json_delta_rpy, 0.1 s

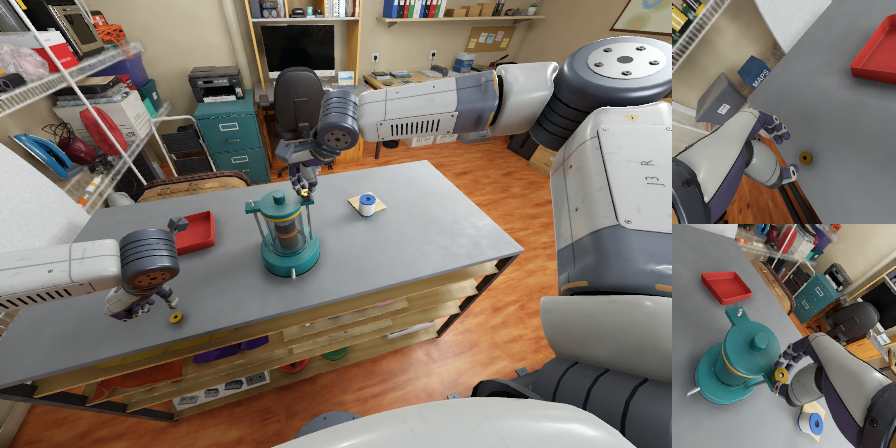R 582 -67 229, 0 0 -100, 89 45 0, 17, tips 16 31 124, 25 62 125, 6 63 125, -10 42 56, -22 41 51. L 448 301 87, 0 0 -100, -26 -97 0, 40, tips 15 -19 124, 23 -74 125, 6 -75 125, -10 -40 66, -21 -39 60. Base. Camera 129 -22 568, 68 -18 -71, -26 -97 0

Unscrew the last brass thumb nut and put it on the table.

{"right": {"position": {"x": 0.4, "y": -0.2, "z": 0.0}, "rotation": {"roll": 0.0, "pitch": 0.0, "yaw": 8.4}, "grip": 0.02}, "left": {"grip": 0.43}}
